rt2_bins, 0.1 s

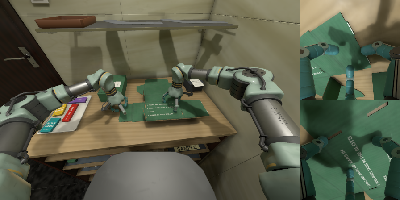R 597 -155 17, -1 1 -100, -57 82 1, 98, tips 0 -57 147, 49 29 147, -49 28 147. L 534 174 21, 2 -21 -98, -8 97 -21, 47, tips 0 32 132, 28 -15 133, -27 -16 133. Base. Head 0 43. Camera 106 0 514, 73 0 -68, 0 -100 0

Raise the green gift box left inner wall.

0 128 128 128 128 128 128 73 128 128 128 128 128 128 128 128 128 128 128 126 123 126 128 171 128 128 128 128 128 128 128 128 128 128 128 128 128 128
